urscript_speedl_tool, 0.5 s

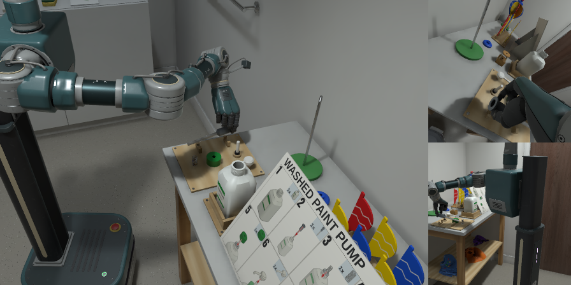R 78 747 982, 3 100 1, 35 0 -94, 9, tips 16 30 124, 17 63 125, 6 44 67, -10 41 59, -21 39 53. Base. Camera 816, 2 64 77, 100 -4 0

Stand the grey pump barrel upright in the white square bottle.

speedl(in_tool([-0.049, 0.059, -0.180, 0.05, 0.66, -0.08]), a=5)
rq_move(255)
set_thumb([-0.002, -0.011, 0.006])
set_index([-0.003, 0.013, 0.008])
set_middle([0.000, 0.002, -0.007])
set_ring([0.000, 0.002, -0.005])
set_little([-0.001, 0.002, -0.002])
set_base([0.000, 0.000, 0.000])
